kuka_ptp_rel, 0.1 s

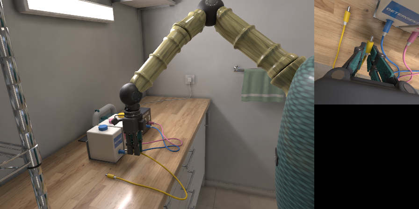R joints 133 16 37 108 -52 -49 51, 693 -37 89, 2 1 -100, 13 -99 0, 14. Torso joints 653. Base. Camera 276 607 502, 41 -87 -29, -91 -42 -5

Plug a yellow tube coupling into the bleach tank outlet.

PTP_REL {A1 0.76, A2 2.06, A3 -1.50, A4 1.04, A5 -0.51, A6 0.27, A7 -0.73}
GRIP(0.3)
SET_torso({t1 0.9})
